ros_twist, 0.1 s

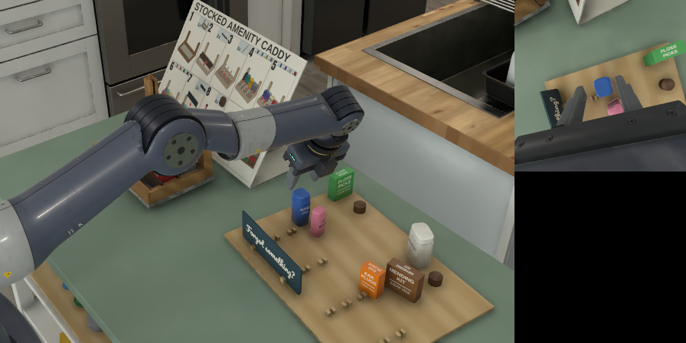R 752 43 119, 6 42 -91, 99 -14 0, 46. Base. Camera -37 -793 963, 51 63 -59, 78 -63 0

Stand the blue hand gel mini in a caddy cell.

twist: {linear: {x: -0.001, y: 0.001, z: -0.045}, angular: {x: 0.00, y: 0.00, z: -0.04}}
gripper: {position: 0.046}
cmd_vel: {linear: {x: 0.000, y: 0.000}, angular: {z: 0.00}}
